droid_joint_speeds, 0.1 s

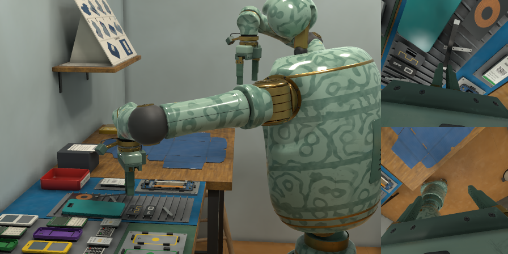R joints 132 61 -88 120 -113 135 -167, 394 -267 292, 0 0 -100, 0 -100 0, 110. L joints 93 60 -93 108 112 -97 128, 484 302 34, 1 0 -100, 76 -65 1, 9. Torso joints 242. Base. Camera -394 1418 548, 51 -83 -23, -85 -52 1

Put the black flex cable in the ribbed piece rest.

[0.00, 0.00, 0.00, 0.00, 0.00, 0.00, 0.00, 0.00, -0.06, 0.18, -0.05, 0.83, -0.17, -0.03, 0.03, 0.93, 0.000, 0.000, 0.000, 0.00]
